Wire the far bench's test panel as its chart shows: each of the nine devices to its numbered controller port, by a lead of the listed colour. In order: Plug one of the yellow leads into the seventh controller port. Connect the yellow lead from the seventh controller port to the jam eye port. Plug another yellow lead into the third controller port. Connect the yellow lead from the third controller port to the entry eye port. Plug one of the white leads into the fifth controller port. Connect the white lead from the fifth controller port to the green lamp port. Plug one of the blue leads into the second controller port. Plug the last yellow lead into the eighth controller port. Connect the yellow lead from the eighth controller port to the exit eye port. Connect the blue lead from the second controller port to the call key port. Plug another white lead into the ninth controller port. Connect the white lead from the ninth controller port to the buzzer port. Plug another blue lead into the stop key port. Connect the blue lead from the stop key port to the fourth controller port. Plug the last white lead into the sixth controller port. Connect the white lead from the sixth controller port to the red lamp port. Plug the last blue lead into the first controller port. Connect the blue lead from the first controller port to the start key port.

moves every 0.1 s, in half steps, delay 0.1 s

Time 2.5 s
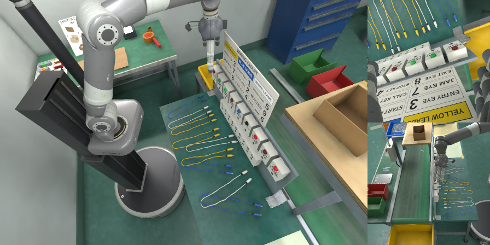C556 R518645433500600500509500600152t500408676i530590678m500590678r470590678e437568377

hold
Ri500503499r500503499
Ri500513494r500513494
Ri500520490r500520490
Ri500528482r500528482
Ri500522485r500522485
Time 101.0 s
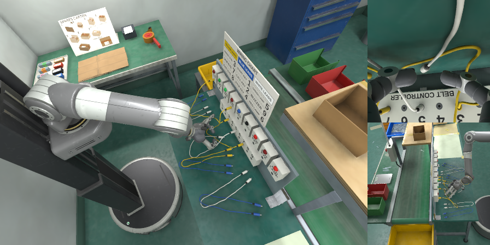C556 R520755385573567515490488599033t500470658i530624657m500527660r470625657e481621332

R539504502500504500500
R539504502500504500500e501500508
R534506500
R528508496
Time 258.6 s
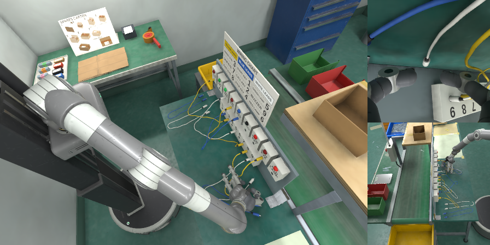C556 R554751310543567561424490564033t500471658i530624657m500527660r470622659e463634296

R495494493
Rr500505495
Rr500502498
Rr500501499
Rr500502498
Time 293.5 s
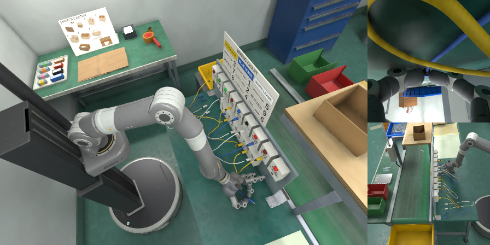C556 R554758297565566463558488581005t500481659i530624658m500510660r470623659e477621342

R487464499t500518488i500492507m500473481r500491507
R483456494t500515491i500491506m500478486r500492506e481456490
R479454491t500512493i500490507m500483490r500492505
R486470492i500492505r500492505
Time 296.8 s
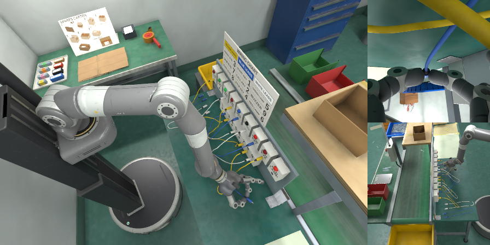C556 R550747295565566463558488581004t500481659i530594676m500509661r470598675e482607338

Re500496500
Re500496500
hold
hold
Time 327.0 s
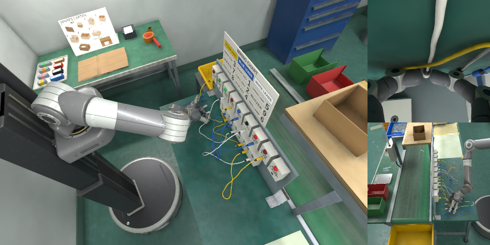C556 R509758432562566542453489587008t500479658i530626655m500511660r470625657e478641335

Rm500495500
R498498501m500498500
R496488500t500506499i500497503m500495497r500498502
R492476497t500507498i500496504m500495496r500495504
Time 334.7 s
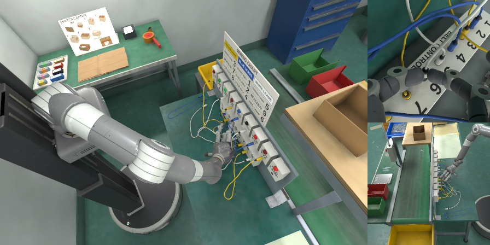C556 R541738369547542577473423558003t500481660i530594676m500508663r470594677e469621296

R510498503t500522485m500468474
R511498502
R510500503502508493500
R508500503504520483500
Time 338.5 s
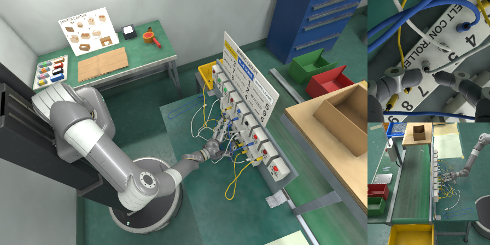C556 R543738370586513549477424560016t500479657i530625657m500518660r470629653e450651285

R453490494504496509500r500497503
R444488500504496511500r500496503
R445484512506496515500t500501500r500498502
R449480524506496517500
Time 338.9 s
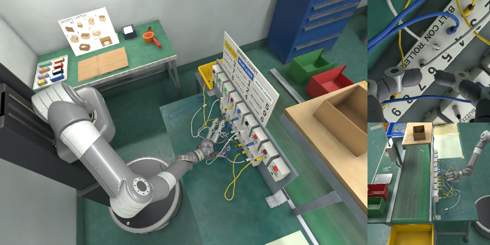C556 R533736369584517551481421558016t500479658i530625657m500518660r470626656e446647279

R452480531506492517500
R454480532506488515500
R458482535505484513500
R458482537504480511500
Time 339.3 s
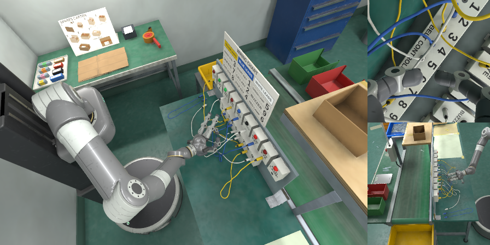C556 R522732375579525556488417554016t500479658i530625657m500518660r470625656e446639276

R459482539502478510500
R459480539499476509500
R459478539494474507500e525446510
R458478537488472502500
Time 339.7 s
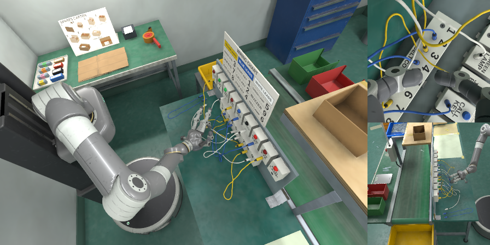C556 R513728383567530568487415551016t500479658i530625657m500518660r470625657e451630277

R460476536483472500500
R464474535480472499500
R468476534482476498500
R474480527485480499500
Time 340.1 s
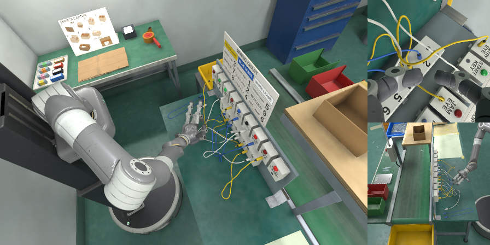C556 R503723392551540576476421557016t500479658i530625657m500518660r470625657e458615282

R484488515491488499500
hold
hold
hold
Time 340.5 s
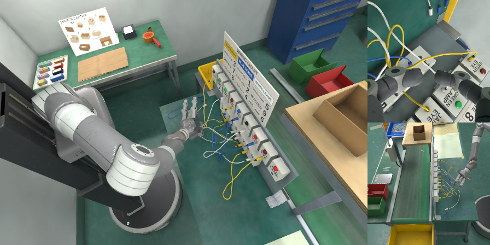C556 R499720395545545577470426560016t500479658i530625657m500518660r470625657e462608286

hold
R502486516489498498500
R501472532477496496500
R501466542468496495500
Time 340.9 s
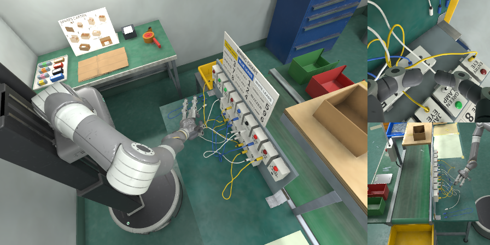C556 R499720395545546577470427561016t500479658i530625657m500518660r470625657e463605288

R500464545466498494500
R502462544466496494500
R502464544464496494500
R505464547464496494500
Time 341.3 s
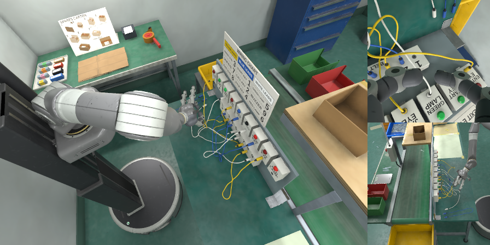C556 R500712405544562565464446576016t500479658i530625657m500518660r470625657e472583312

R511466551464496496500e484406643
R524476553467496498500e476428633
R536486555472496500500
R545494558473496502500
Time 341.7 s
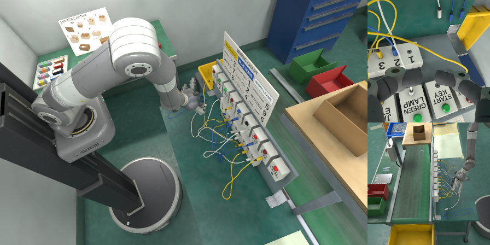C556 R503706416545575548460469586016t500479658i530625657m500518660r470625657e469563343

R551500562475496501500
R551512560477496502500
R547530551480496503500
R535550536485498501500
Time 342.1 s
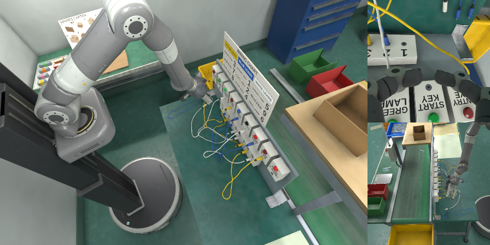C556 R513707428542584536456484589016t500479658i530625657m500518660r470625657e463558370

R518568519
R508568505498500501500
R504556499e526550501
R501536497e518530495
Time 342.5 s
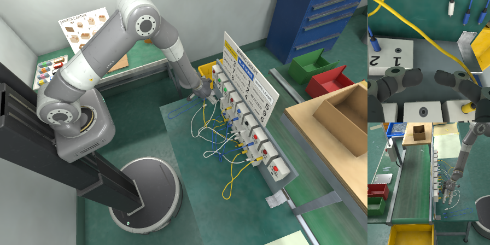C556 R518718434541586531456489589016t500479658i530625657m500518660r470625657e465569383

Re509514496
R500502500t500501500
hold
hold
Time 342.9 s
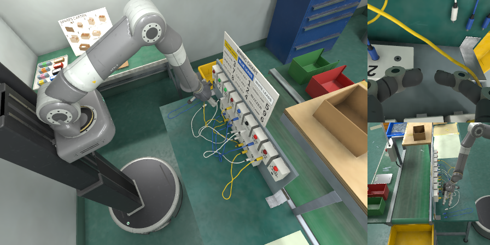C556 R518724434540586530455489589016t500479658i530625657m500518660r470625657e467573383

Rm500499500
Rt500499500m500501500
R497510503t500490500m500510500
R495526508500498500500t500488499m500512499
R490540514499496498500t500488499m500512499
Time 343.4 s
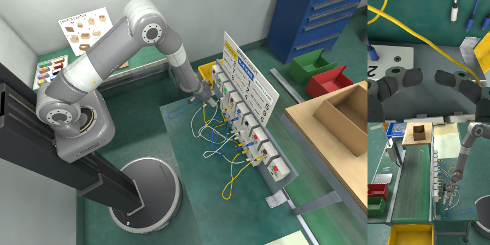C556 R518724434541586531456489589016t500480658i530625657m500519660r470625657e468574383

R485548516501496497500t500491499m500508500
R480548516503494497500t500497500
R474544516502492495500t500501501e516546498
R468542516505492490500t500503501m500499500r500499500
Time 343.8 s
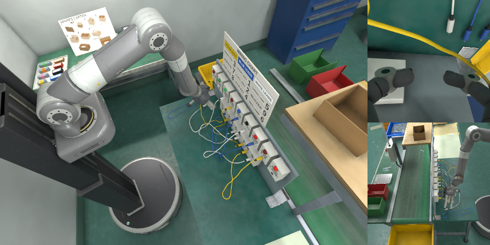C556 R515735437540585533453489587042t500467657i530625657m500532660r470625657e470583385

R463540516508492486500t500503501
R461536515511492483500m500497500
R459534516514492480500
R463532510515492477500m500497501r500501500
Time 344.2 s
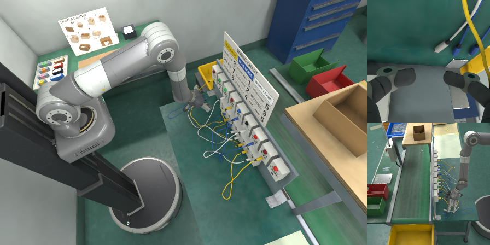C556 R508743441546580540446489584038t500469658i530625657m500531660r470624657e474594384

R469528508517492477500r500500501
R481518505513494482500m500498501r500500501
R492508501
Rm500499500
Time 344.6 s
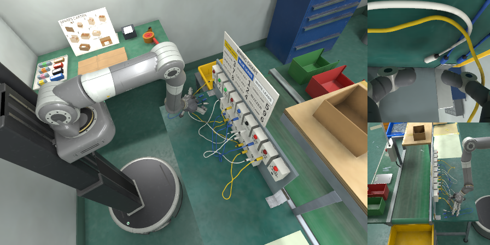C556 R501749443554568550441489580035t500470658i530625657m500528661r470625657e477608381

R500500500
Rr500501499
Rm500500499
hold
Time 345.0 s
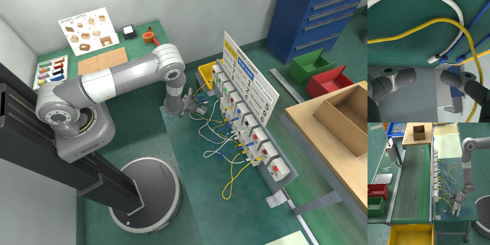C556 R501749443555567550440489579034t500470658i530625657m500527661r470624658e477609381

hold
Rm500501500
hold
hold
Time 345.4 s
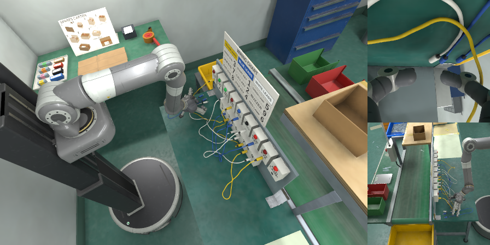C556 R501749443555567551440489579033t500470658i530625657m500527660r470623658e477609381

hold
hold
hold
R509506512493496509500
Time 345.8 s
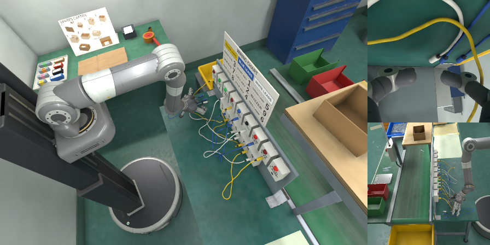C556 R501749443555567551440489579034t500470658i530625657m500527660r470623658e477609381

R517514523482490520500e486468531
R522520530477488524500
R523522528476490522500
R517522521482492520500
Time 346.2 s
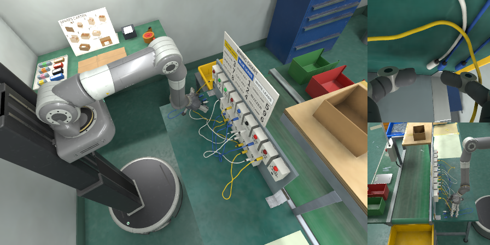C556 R503752447546575547437490577034t500470658i530625657m500527660r470623658e474604386

R511520513487496516500
R506520504
R503516501497500503500
R499512498
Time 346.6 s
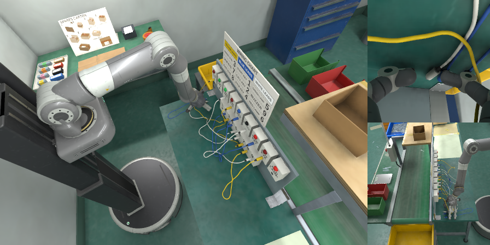C556 R507757450533586539435491575034t500470658i530625657m500527660r470623658e471605392

R500508496m500501501
R501504491
R502504482
R504504477
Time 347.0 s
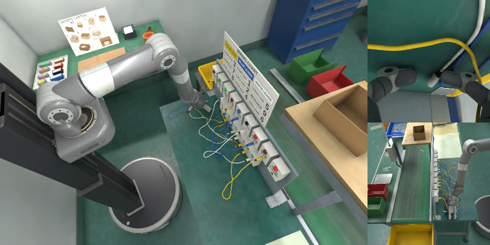C556 R507759450533586539435491575034t500471658i530625657m500528660r470623658e472606392

R503502475
R502502478m500499500
R502502482
R499496487t500498501
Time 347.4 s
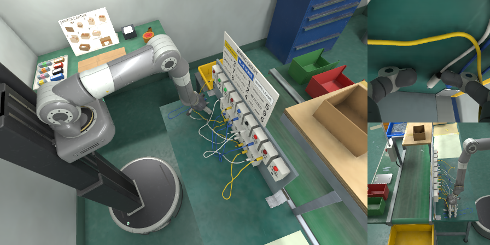C556 R507759445533586538435491575034t500471657i530625657m500528661r470623658e473606389

R496486495501502497500
R489476500510504492500
R481470501518506485500t500501500e516496462
R478468498520506480500t500501500e517506459
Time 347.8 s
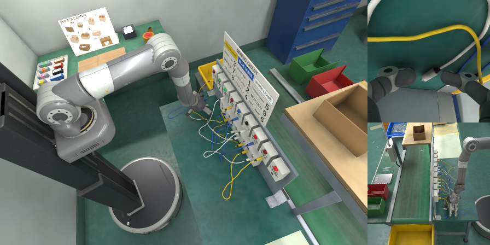C556 R506756444535584540436491576034t500470658i530625657m500527661r470623658e474603386

R475470497521508477500
R478478498519506478500
R486488497516504481500
R493494498
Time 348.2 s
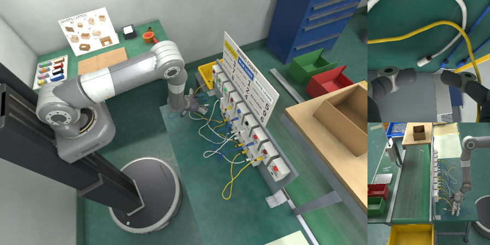C556 R502750443550571549438489578033t500471658i530625657m500527661r470623658e477606379

R500498500505500496500
hold
hold
hold
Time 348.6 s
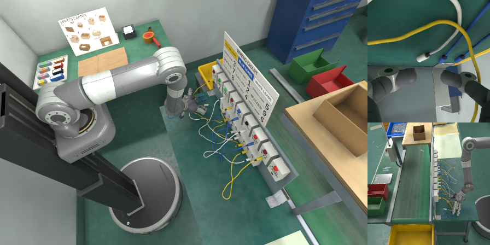C556 R501749443553566552438488578033t500471658i530625657m500527661r470623658e478610377

hold
R500500504500512500500
R502502510500526500500
R503502514500530500500e490516530
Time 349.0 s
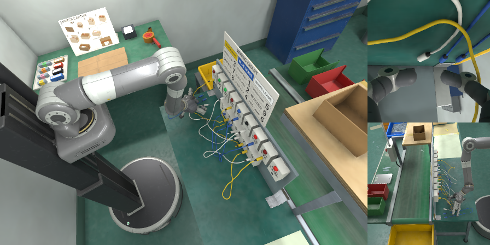C556 R501749443555566551441488580033t500471658i530625657m500527661r470623658e478610378

R502502512499532498500e490514530
R502502510498532501500e488516530
R502502512498530501500e488516526
R503500514499530498500e486518531
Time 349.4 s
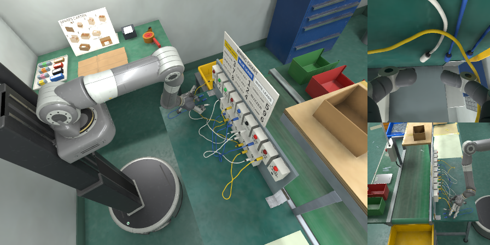C556 R502749446565567536461488592033t500471658i530625657m500527661r470623658e476613384

R502504510499530498500
R498502507500518500500
hold
hold
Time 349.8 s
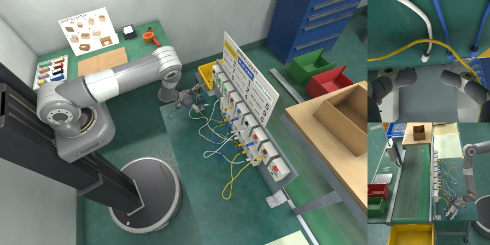C556 R503750448571566523480489597033t500471658i530625657m500527661r470623658e473616390

hold
R512518504500502500500t500504500m500495500
R522534507t500505500
R521538505500502500500m500494500
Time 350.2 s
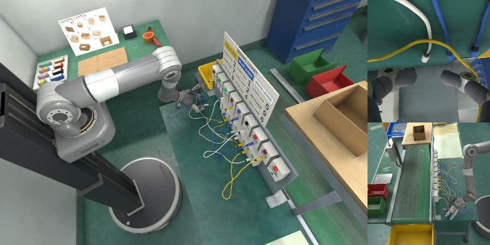C556 R504751448571566522480488597032t500471658i530625657m500527661r470623658e473618390

R516534503500502500500t500504500m500494500e496534501
R509524501m500495500
R503514501t500503500m500495500
R501506502t500503500m500495500
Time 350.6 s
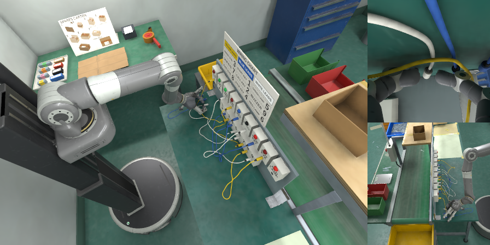C556 R507758449572566521482489598019t500476658i530625657m500519660r470623658e472625391

Rt500503500m500495500
Rt500504500m500495500
Rt500504500m500495500
Rt500504500m500499500
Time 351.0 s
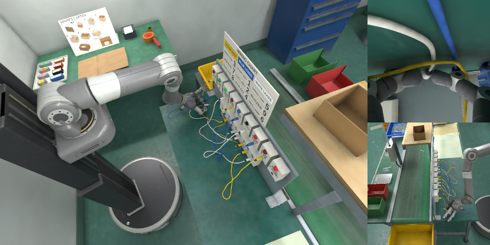C556 R508758449572566521482489598011t500479658i530625657m500513660r470623658e471625391

Rt500504500m500501500
Rt500499500m500499499
Rt500502499i500497503m500493497r500499500
R498496501t500502498i500494505m500492496r500498501
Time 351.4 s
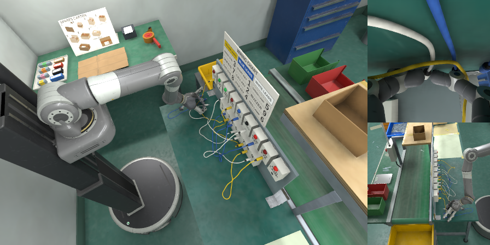C556 R508759449572566521482489598007t500482657i530625657m500512660r470623658e471625391

R496486500t500503499i500493506m500492497r500498502
R496472500t500505498i500494505m500492496r500499500
R493464498i500494505m500491496r500501499
R490454495t500507497i500493505m500490495r500499501e507460491
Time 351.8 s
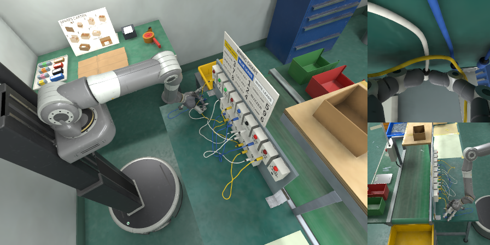C556 R507756449572566521481489598005t500481658i530618662m500510660r470618663e472622391

R487450494i500493505r500499501e511458489
R494468496t500508496i500494504m500488493r500498501
R497492499t500509496i500493504m500487493
Rr500498501
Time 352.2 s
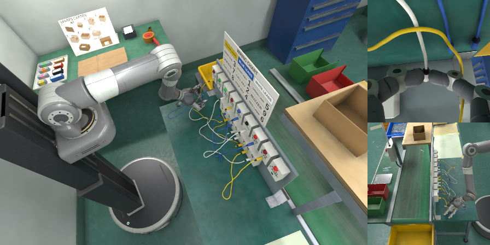C556 R505747448572566522481488598005t500481658i530611668m500510660r470614666e473614389

Rt500510495i500493504m500486492r500494504
Ri500492505m500485491r500492505
R499496498i500492504r500492505
R497478493501494497500i500493503r500493504
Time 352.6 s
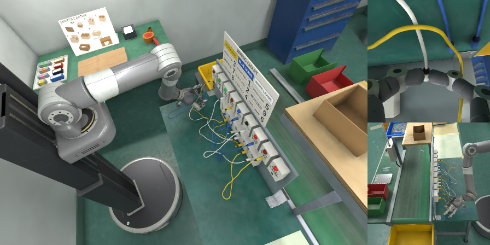C556 R505747448572566521482489598005t500482659i530603672m500510661r470609669e473614390

R494458483502486493500i500496502r500494503
R487442471502484489500i500497501r500494503e513456467
R480434465504486488500t500511494m500484490r500495502
R475432462504492488500t500513493m500481488r500495502
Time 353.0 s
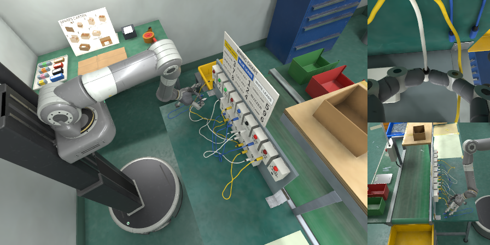C556 R503738444573563528473489596005t500482659i530597675m500510661r470601674e475607385

R470434460504498488500t500514492m500480487r500496502e504462477
R470438454502504489500i500502500m500479486r500499501e503476475
R471442447501508487500t500514491i500503499m500478485r500501499
R477446440501514487500t500515491i500504498m500477485r500503498
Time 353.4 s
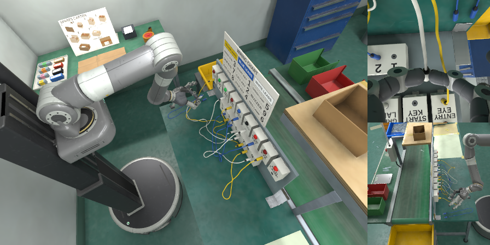C556 R497723435577556532469488594004t500482659i530595676m500510661r470596676e476598379

R480452437502518489500i500503498m500477484r500503498
R483458432502522489500t500516490m500476484r500503499e507502480
R488462428500524489500m500476483e509508478
R491468426500522489500e509508478
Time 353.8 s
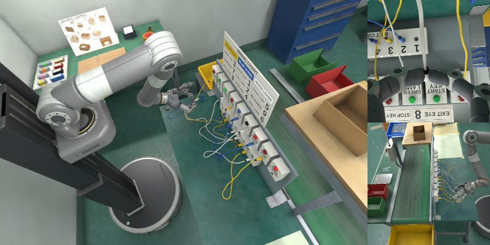C556 R492713423583550525478489597004t500482659i530599674m500510661r470599674e477594374

R496474422500520489500t500517489m500474482r500499500e507502480
R501480418499520492500i500499501m500474481r500498501e507502474
R505484417498518494500e507500467
R507490416499516496500t500518488i500498501m500473480r500498501e507498463
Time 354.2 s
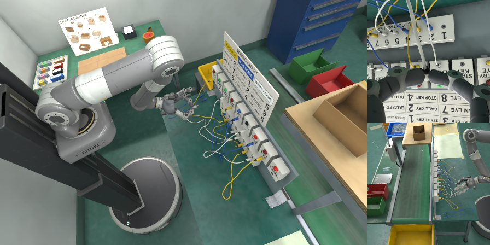C556 R491706406589544512492489599004t500482659i530600674m500510661r470599674e479594368

R509492417500514496500e507494463
R511492415500512496500i500497501m500474481r500497501e506494459
R511494415499512498500t500515491i500495502m500478486r500495502e504492454
R513494416499512498500t500511493i500495503m500483490r500495502e502488454
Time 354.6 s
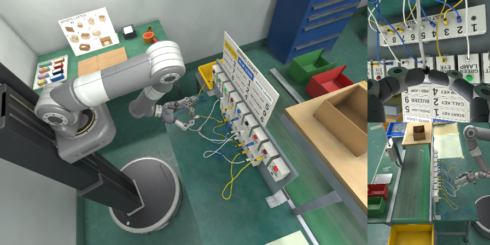C556 R493703387591542502503489599004t500482659i530598675m500510661r470597675e480593359

R518496416499510498500t500510494i500497502m500485491r500497501e499486453
R519498420e497482452
R523498419498504501500r500501500e494476455
R525498418i500501499e492474456
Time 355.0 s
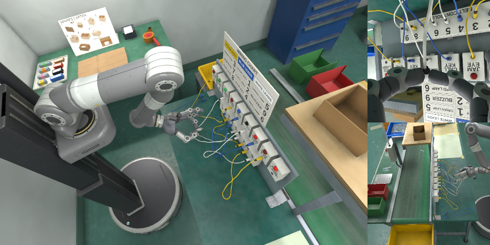C556 R496702366591541495510489599004t500482659i530593677m500510661r470592677e480589348

R525500420
R527502419
R526502417501500502500
R527500419t500511493m500484489
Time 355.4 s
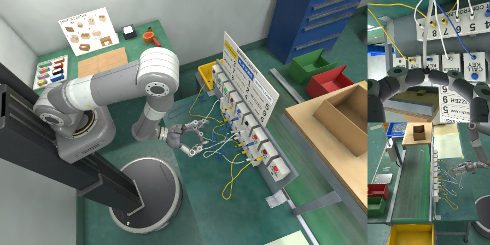C556 R502702347591541494511490599004t500482659i530594676m500510661r470594677e478584340

R525500420t500513492m500481487r500501500
R527500419499500503500t500512492m500482488r500499500e489480472
R527502419t500511494i500499500m500483490r500499500
R525502420r500499500
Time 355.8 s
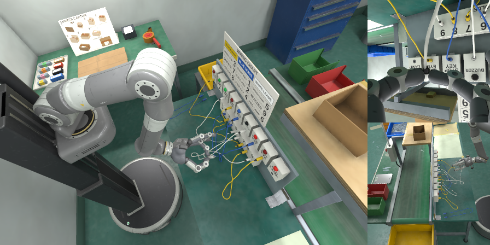C556 R508703329591542495511490599004t500482659i530594676m500510661r470594677e476579333

R523500425501500502500m500484490
R519500437t500512492i500501500m500482488r500501500
R516500451501502502500t500512493i500500501m500483489
R510500475t500510494m500485491
